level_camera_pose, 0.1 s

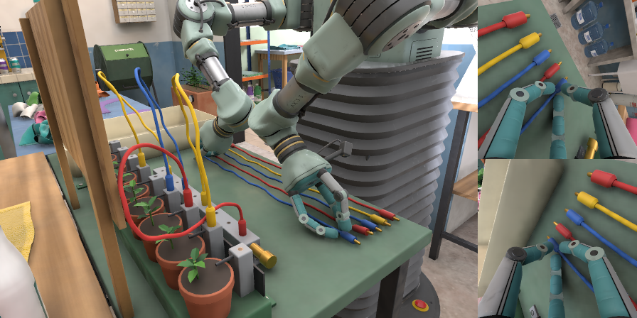R -122 332 875, -46 65 60, 40 76 -51, 13, tips 0 -16 147, 12 5 146, -14 5 146. L 156 332 480, 42 65 -64, 35 -76 -54, 13, tips 0 15 146, 13 -5 146, -13 -5 146. Base. Camera 348, -2 38 93, 100 5 0
R470583469454565560540576449013t500500500i500500500m500500500 L539583370542565436535424446013t500500500i500500500m500500500 B500500500

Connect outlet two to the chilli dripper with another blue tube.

R469584469453565560540576449007t500505500i497501501m504501501 L539584370542564436535424446007t500496500i496500501m504499501
